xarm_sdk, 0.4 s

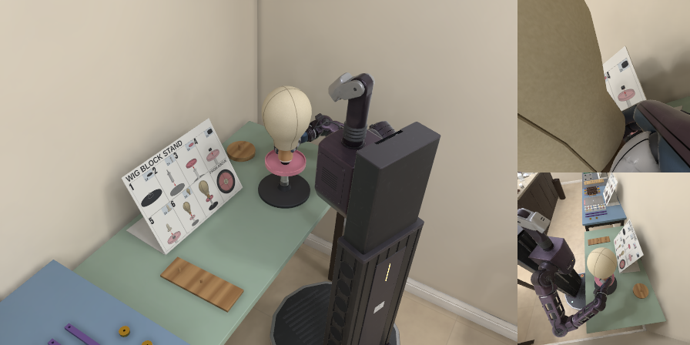R 363 -8 203, -56 82 -11, 82 57 0, 40, tips 14 12 104, 19 64 105, 4 65 105, -10 67 102, -23 67 91. Base. Camera -740 923 1288, 62 -46 -64, -59 -80 0
arm.set_servo_cartesian([363.3, -8.0, 203.5, 180.0, -83.5, 124.6])
arm.set_gripper_position(425)
arm.move_thumb(14.4, 11.8, 103.8)
arm.move_index(18.9, 64.3, 105.1)
arm.move_middle(4.0, 65.1, 105.3)
arm.move_ring(-10.4, 67.2, 101.8)
arm.move_little(-22.5, 67.2, 91.4)
base.move(0.0, 0.0, 0.0)

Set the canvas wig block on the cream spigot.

arm.set_servo_cartesian([363.0, -8.9, 201.1, 181.4, -83.3, 123.1])
arm.set_gripper_position(432)
arm.move_thumb(14.5, 9.4, 103.9)
arm.move_index(18.9, 66.6, 105.1)
arm.move_middle(4.2, 67.4, 105.4)
arm.move_ring(-10.3, 69.3, 101.8)
arm.move_little(-22.4, 69.8, 91.3)
base.move(-0.2, 0.0, 0.0)
